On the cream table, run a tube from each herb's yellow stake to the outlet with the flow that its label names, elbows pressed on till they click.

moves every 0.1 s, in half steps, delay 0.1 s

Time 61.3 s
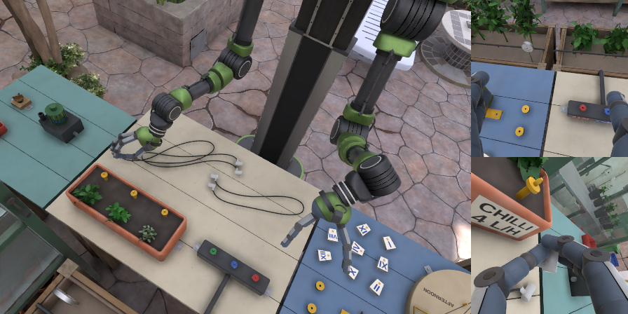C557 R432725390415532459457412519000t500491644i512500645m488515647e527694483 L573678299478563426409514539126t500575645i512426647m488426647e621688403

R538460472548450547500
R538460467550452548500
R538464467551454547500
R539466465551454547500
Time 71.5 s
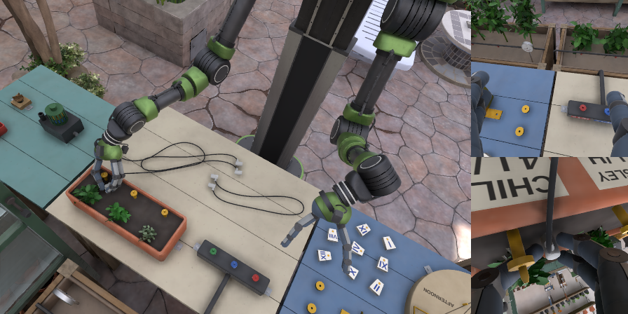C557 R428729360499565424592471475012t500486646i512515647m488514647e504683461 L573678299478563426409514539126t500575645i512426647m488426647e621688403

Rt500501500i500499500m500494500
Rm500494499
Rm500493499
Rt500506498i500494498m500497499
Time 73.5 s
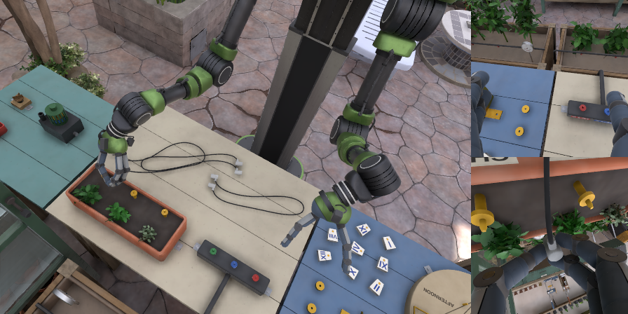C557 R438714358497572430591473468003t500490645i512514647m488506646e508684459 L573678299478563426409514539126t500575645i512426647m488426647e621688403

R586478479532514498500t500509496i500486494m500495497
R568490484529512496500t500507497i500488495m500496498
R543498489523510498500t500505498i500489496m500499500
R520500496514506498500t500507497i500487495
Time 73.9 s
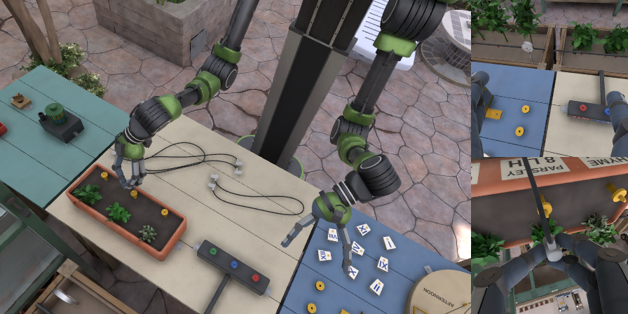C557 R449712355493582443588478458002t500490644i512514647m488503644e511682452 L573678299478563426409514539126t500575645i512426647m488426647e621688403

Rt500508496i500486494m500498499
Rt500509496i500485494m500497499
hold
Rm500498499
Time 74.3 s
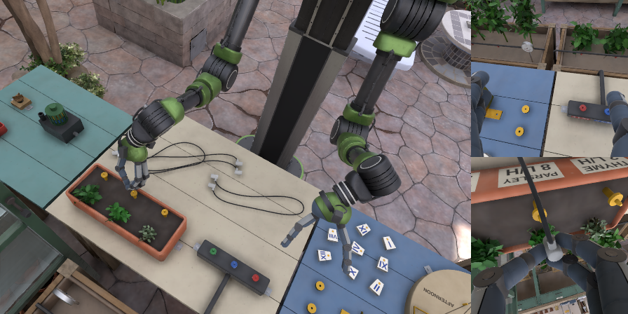C557 R450712355493584446587479456001t500490644i512514647m488502644e512681451 L573678299478563426409514539126t500575645i512426647m488426647e621688403

hold
R502500501504504497500
R499504502510512494500
R497506501515520487500
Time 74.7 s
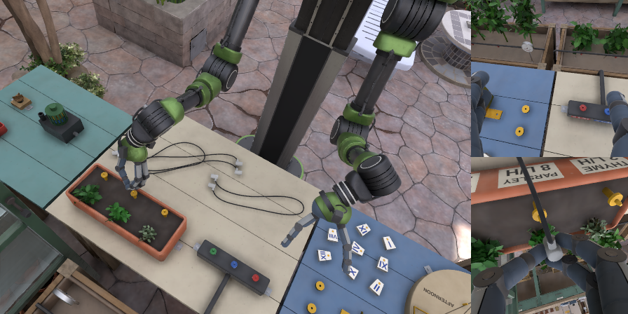C557 R450713355493585448586479454001t500490644i512514647m488502644e511680450 L573678299478563426409514539126t500575645i512426647m488426647e621688403

R497510501519526483500
R498510499522530482500
R498510499525532481500
R497512501521528484500
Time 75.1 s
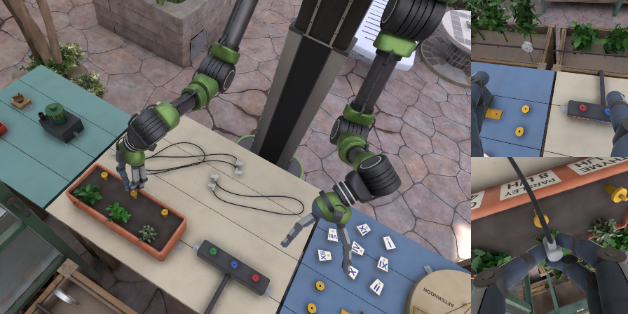C557 R449715355494591459576477439001t500490644i512514647m488502644e508674442 L573678299478563426409514539126t500575645i512426647m488426647e621688403

R499516502517520488500
R500520504510512494500
R501520503
R501516503t500508497i500484493m500499500
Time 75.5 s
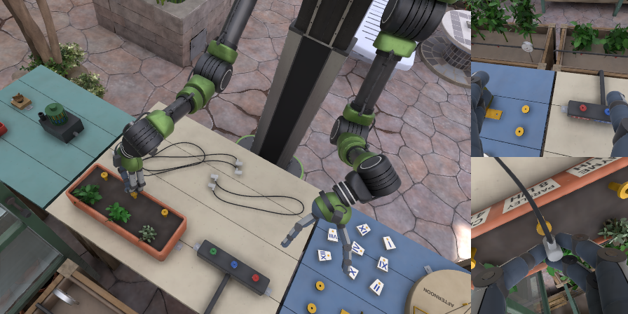C557 R449718355495594466569478431001t500490644i512514647m488502644e505670438 L573678299478563426409514539126t500575645i512426647m488426647e621688403

R499512502
R501512503
R501510503
R501508503
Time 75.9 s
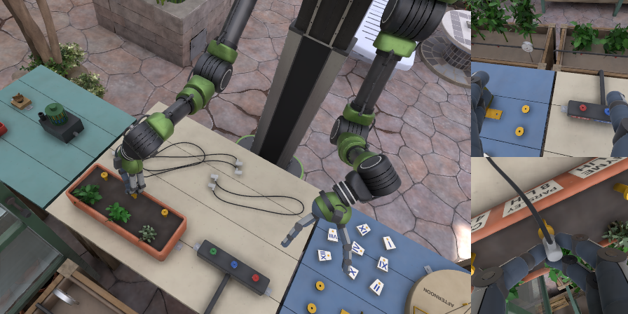C557 R449720355495594466568479430001t500490644i512514647m488502644e505670438 L573678299478563426409514539126t500575645i512426647m488426647e621688403

hold
hold
Rt500509497i500484493m500498499
Rt500511496i500482492m500497498
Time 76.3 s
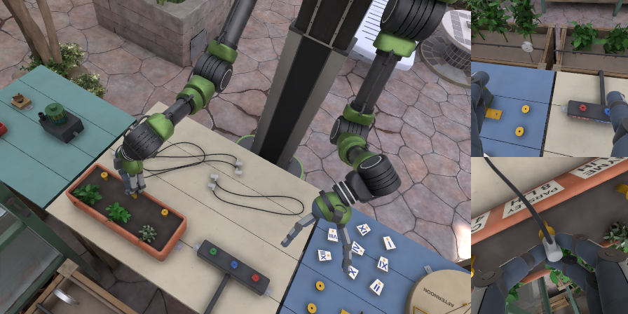C557 R449721355495594466569478430001t500490644i512514647m488502644e505670438 L573678299478563426409514539126t500575645i512426647m488426647e621688403

Rt500512495i500481492m500496498
Rt500517492i500477489m500493496
R502504501t500529482i500468482m500484490
R502508501t500535474i500462476m500478486
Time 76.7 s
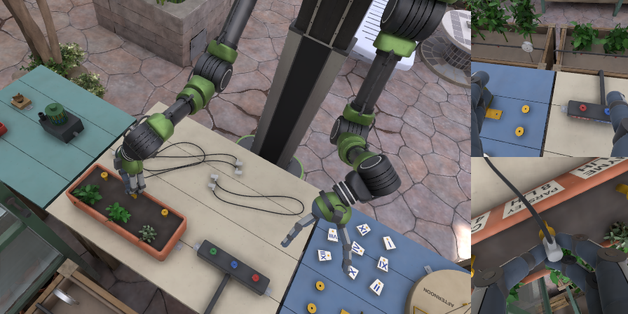C557 R449721355495594466568479430000t500491644i512514647m488499642e505670438 L573678299478563426409514539126t500575645i512426647m488426647e621688403

R502512501m500479486
R502516501t500532477i500461475
R502518501t500530480i500459474
R502520501i500459473
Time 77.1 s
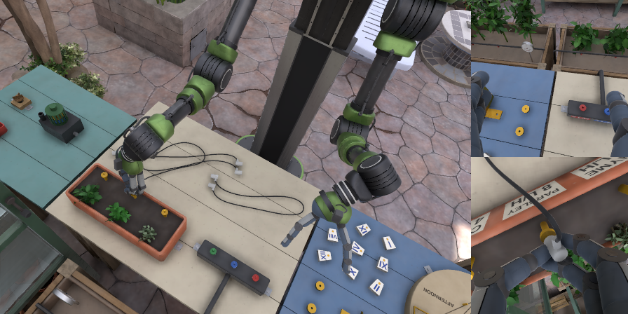C557 R449722355495594466568479430000t500494642i512515647m488495640e505670438 L573678299478563426409514539126t500575645i512426647m488426647e621688403

R502520501
hold
hold
hold
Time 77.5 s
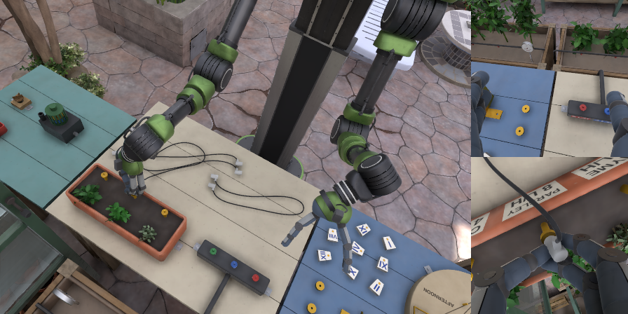C557 R449723355495594466569478431000t500494642i512515647m488495640e505669438 L573678299478563426409514539126t500575645i512426647m488426647e621688403

R502512501t500516492i500477489m500490494
R502508501t500499500i500499500m500499500
R504504502t500499500i500501500m500501500
R504502502t500498500i500502500m500502500
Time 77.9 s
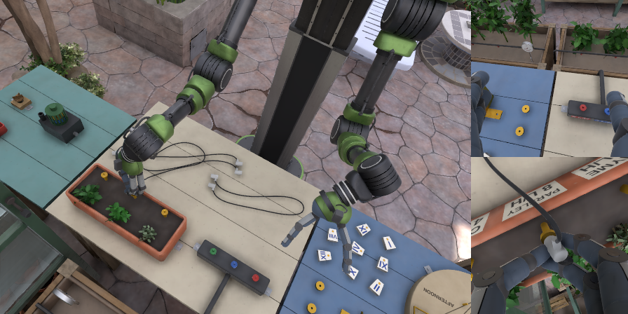C557 R449723355495594466569478430000t500491642i512517647m488497641e505670438 L573678299478563426409514539126t500575645i512426647m488426647e621688403

R504498502t500498500i500503500m500503500
R504492502t500494500i500505499m500513502
R503480504t500493502m500517504
R501468503t500493502i500500499m500515504
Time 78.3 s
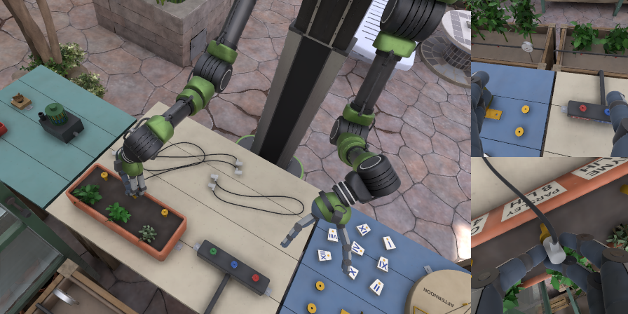C557 R449722355495594466569478430010t500486643i512521647m488506643e506670438 L573678299478563426409514539126t500575645i512426647m488426647e621688403

R498458504496498503500t500495502i500498500m500510503
R496454505493494505500i500497500m500506502
R493460505486486511500t500498501
R491466505479478516500m500503501
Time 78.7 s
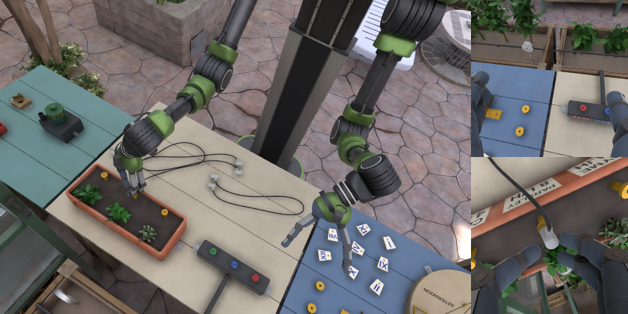C557 R449716355494593463571478433019t500482645i512519647m488516646e506671439 L573678299478563426409514539126t500575645i512426647m488426647e621688403

R492476507473474518500
R492482507472472522500
R492488507472472522500
R490494506472472522500
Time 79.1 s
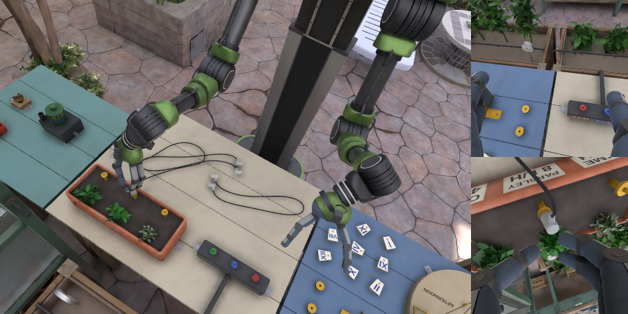C557 R447712356491585449582478448020t500481645i512518646m488518646e509679448 L573678299478563426409514539126t500575645i512426647m488426647e621688403

R490498506472472522500
R493502505472472522500
R496504505474476521500
R497506505479480516500
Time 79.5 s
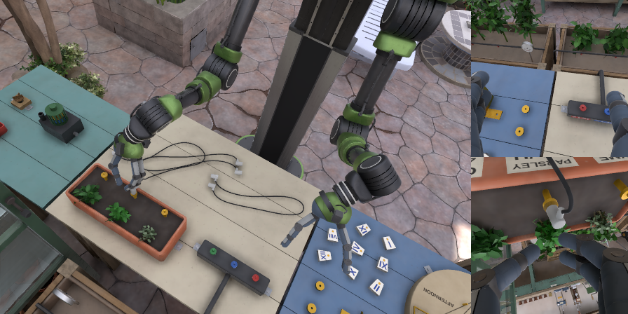C557 R446712356490576435592482464020t500481645i512518646m488518646e513684457 L573678299478563426409514539126t500575645i512426647m488426647e621688403

R500504504486488511500
hold
hold
hold
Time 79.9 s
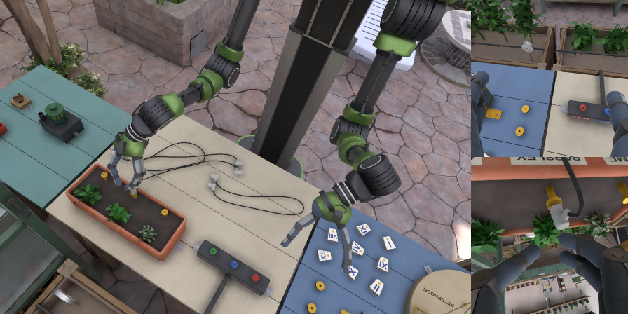C557 R445713356490571430594484470020t500481645i512518646m488518646e514686461 L573678299478563426409514539126t500575645i512426647m488426647e621688403

hold
R503500504
R504500506
R504506506
R503510504
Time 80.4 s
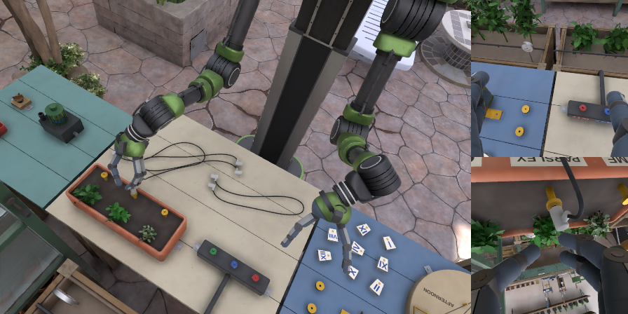C557 R446713356490571430594484470020t500481645i512518646m488518646e515687461 L573678299478563426409514539126t500575645i512426647m488426647e621688403

R501512503
R499510502
R497512501
R497516501500500500500
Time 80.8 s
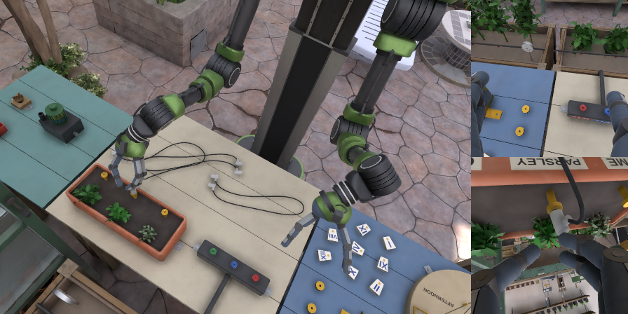C557 R446714356490571430594484471020t500481645i512518646m488518646e515687461 L573678299478563426409514539126t500575645i512426647m488426647e621688403

R496524503
R497532505
R497542507i500499501
R498548508i500500502
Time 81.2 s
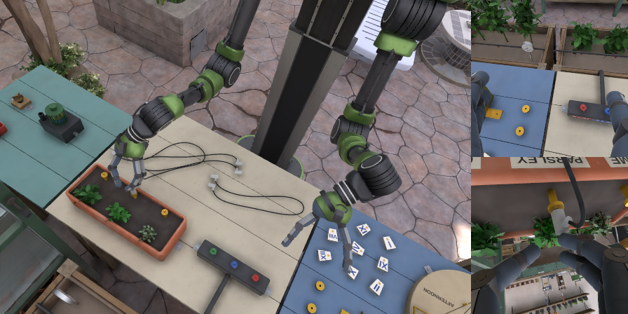C557 R445716356490570429594484471020t500481645i512517645m488518646e514687462 L573678299478563426409514539126t500575645i512426647m488426647e621688403

R499546506i500501503
R501550507
R499550506
Ri500500504
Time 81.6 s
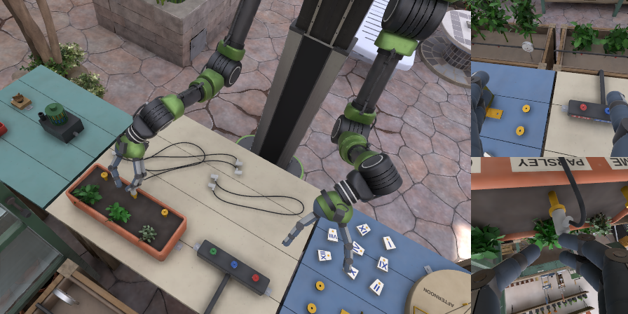C557 R445716356490568428594483471020t500481645i512518645m488518646e514686462 L574678300478563425409513539126t500575645i512426647m488426647e621688403

hold
hold
R501534503i500500504
R502518501i500500505
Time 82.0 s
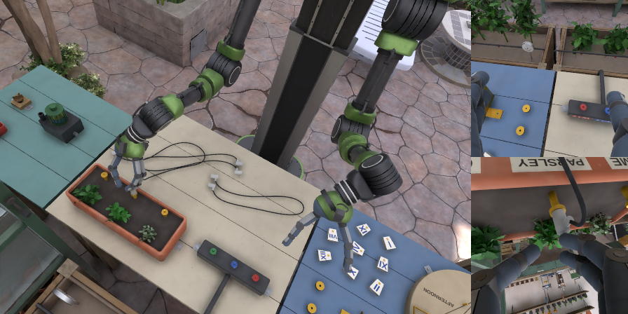C557 R445716356491568428594482471020t500481645i512519645m488518646e514687462 L574678300478563425409513539126t500575645i512426647m488426647e621688403

R503504499i500499505
R503492499504502502500t500499500i500501504m500501500
R504486506493508497500i500502503
R507482517478518490500
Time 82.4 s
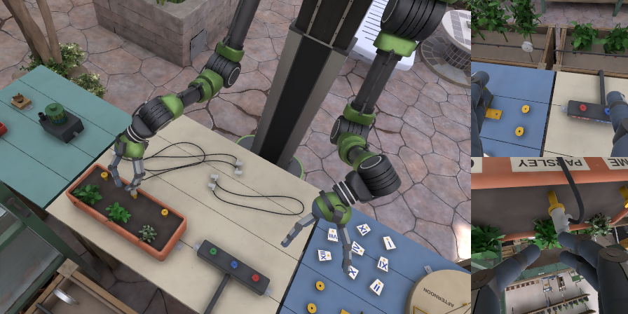C557 R445715356491570429594482470021t500480645i512518649m488518646e514687462 L573678299478563426409514539126t500575645i512426647m488426647e621688403

R510480529464530478500i500502500
R512484539453540469500i500500497
R510488545447546459500
R506494547446548456500
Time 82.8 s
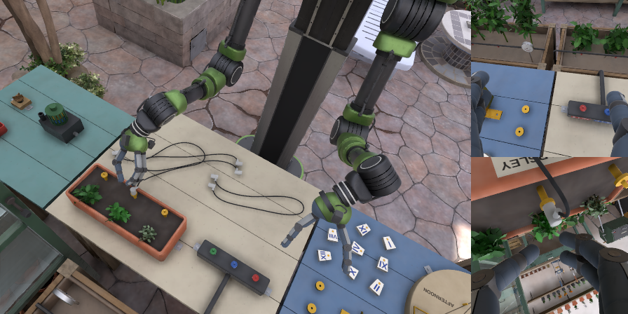C557 R447712361485554417582461459022t500480645i512519647m488519646e519690469 L573678299478563426409514539126t500575645i512426647m488426647e621688403

R503500550447550453500
R504504553449550453500
R502506556452550453500
R502508561453552451500
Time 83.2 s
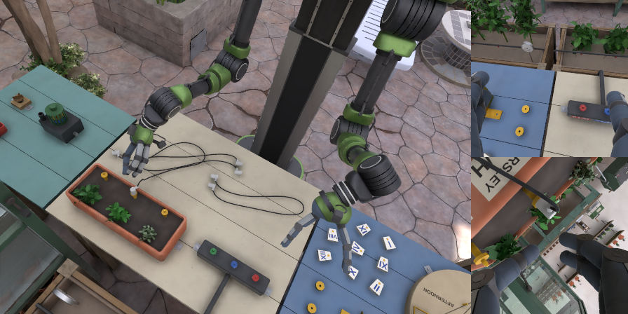C557 R447712369472534410556430456022t500480645i512519647m488519646e524693479 L573678299478563426409514539126t500575645i512426647m488426647e621688403

R500510564453552449500
R500514564455554450500
R498516564458554449500
R497520563458554449500
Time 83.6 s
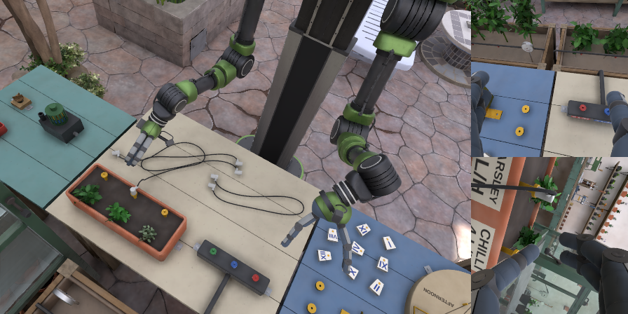C557 R446714379454523414521409465022t500480645i512519647m488519646e530695487 L573678299478563426409514539126t500575645i512426647m488426647e621688403

R494520564459554447500
R494522564461554448500
R492524563461556446500
R493526561463556447500
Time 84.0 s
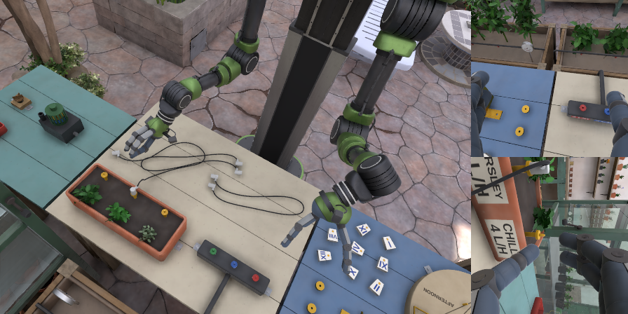C557 R445717389436521426484402486022t500480645i512519647m488519646e535695492 L573678299478563426409514539126t500575645i512426647m488426647e621688403

R492528558463558447500
R491528556465558448500
R488530552465558448500
R487530549466558446500
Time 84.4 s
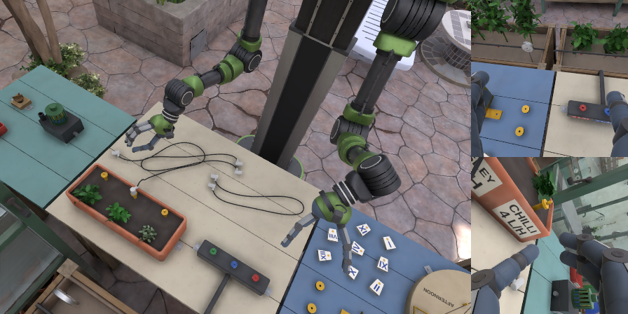C557 R443722398422529445456411515022t500480645i512519647m488519646e537695495 L573678299478563426409514539126t500575645i512426647m488426647e621688403

R486532544466558446500
R485532540469558445500
R485534535469556445500
R483534532469558445500
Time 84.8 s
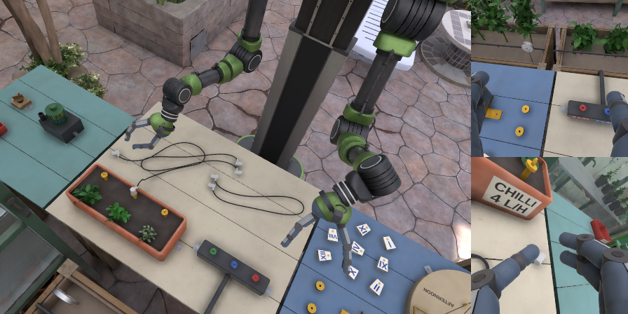C557 R440728405419545464442433546022t500480645i512519647m488519646e537695494 L573678299478563426409514539126t500575645i512426647m488426647e621688403

R483536525470558443500
R483536521473556445500
R482536514480544455500
R483536507490530466500
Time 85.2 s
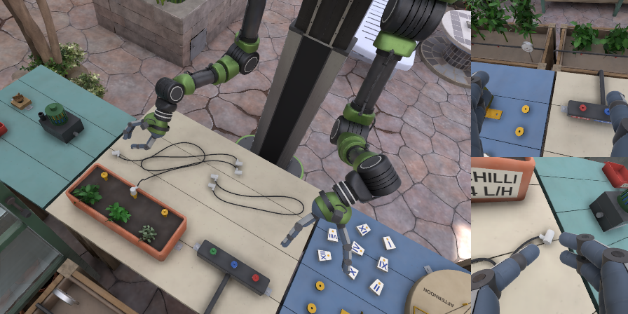C557 R438734409427565480444459572022t500480645i512519647m488519646e533695491 L573678299478563426409514539126t500575645i512426647m488426647e621688403

R489526504496516480500
R495514502498508490500
hold
hold
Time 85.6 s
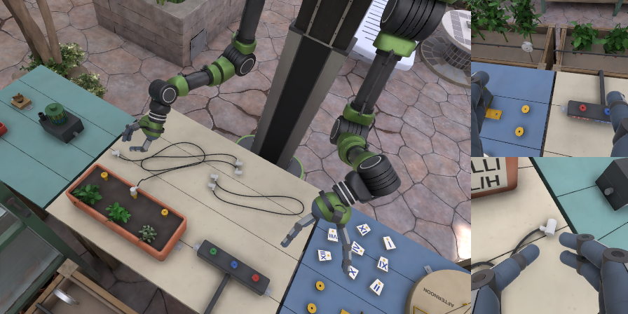C557 R436738409431571484446466577022t500480645i512519647m488519646e530695489 L573678299478563426409514539126t500575645i512426647m488426647e621688403

hold
R486502498
R470506492500502500500
R455512487
R447518486500504500500
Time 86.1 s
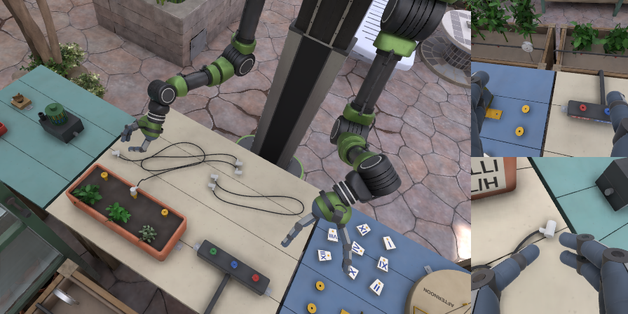C557 R434738409431571484447466577022t500480645i512519647m488519646e528694487 L573678299478563426409514539126t500575645i512426647m488426647e621688403

R443524486500504500500
R444530487500506500500
R457532488
R469532492
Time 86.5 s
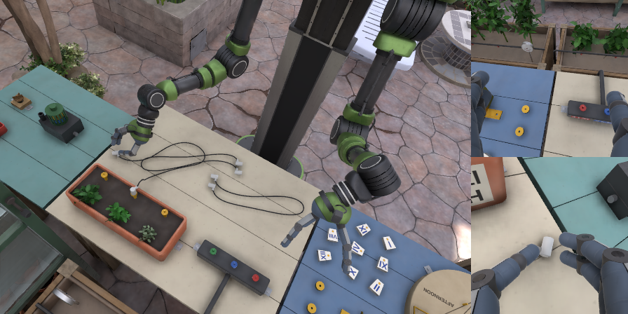C557 R424743406431571486449466579022t500480645i512519647m488519646e521693482 L573678299478563426409514539126t500575645i512426647m488426647e621688403

R484530497
R493528501
R499522502
R502514501
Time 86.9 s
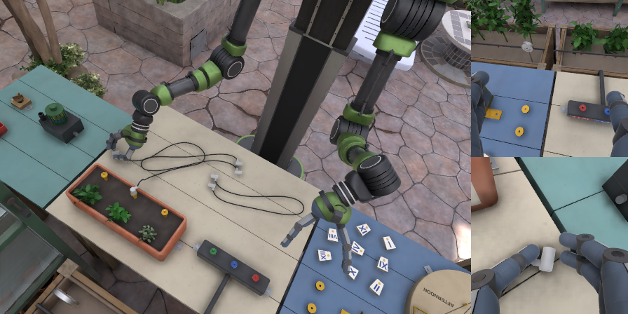C557 R421748405431571486449466579022t500480645i512519647m488519646e519692480 L573678299478563426409514539126t500575645i512426647m488426647e621688403

R502510501
hold
Rt500497502
Rt500501502i500495500m500497501
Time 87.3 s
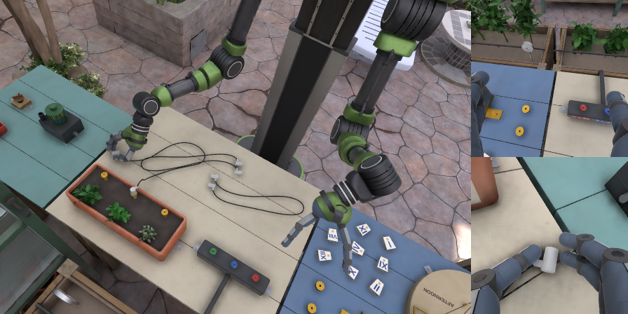C557 R421748405430570486449466579019t500483644i512519647m488519646e518692480 L573678299478563426409514539126t500575645i512426647m488426647e621688403

Rt500502502m500496501
Rt500503501i500494500m500496500
Rt500504501i500494500m500494500
Rt500504501i500494500m500498500
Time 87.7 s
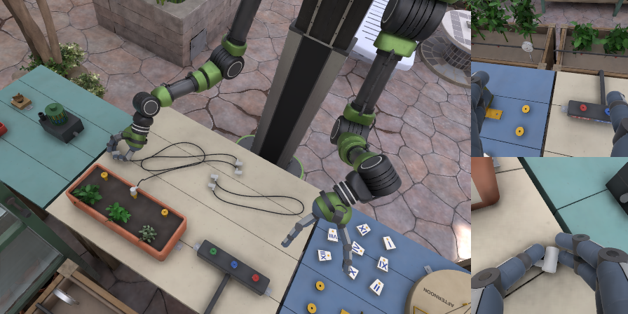C557 R422749405431571486449466579010t500487645i512513647m488516647e518692480 L573678299478563426409514539126t500575645i512426647m488426647e621688403

Rt500504501i500494500
Rt500499500i500494500
Ri500494500m500499499
Ri500494500
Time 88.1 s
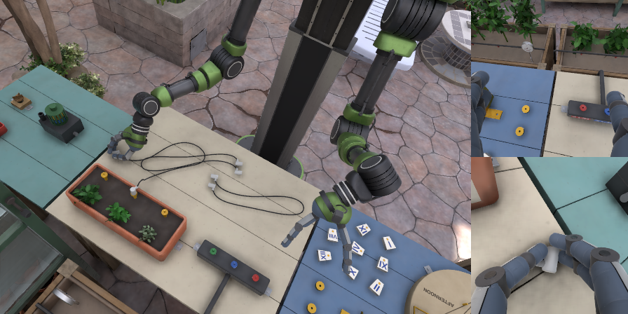C557 R421749405431570486449466579005t500489645i512507647m488516647e518692480 L573678299478563426409514539126t500575645i512426647m488426647e621688403

Ri500494499
Rt500502500i500497499m500496499
Rt500509497i500494496m500491497
Rt500515493i500491494m500486495
